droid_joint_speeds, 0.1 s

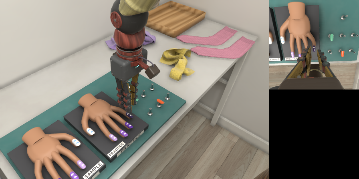R joints 27 18 35 94 0 34 -4, 516 -241 110, 0 0 -100, -39 -92 0, 19. Torso joints 261. Camera 358 181 586, 23 -69 -68, -94 -33 2

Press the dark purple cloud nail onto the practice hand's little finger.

[0.01, -0.24, -0.09, 0.12, 0.00, 0.21, 0.00, 0.62, 0.000]
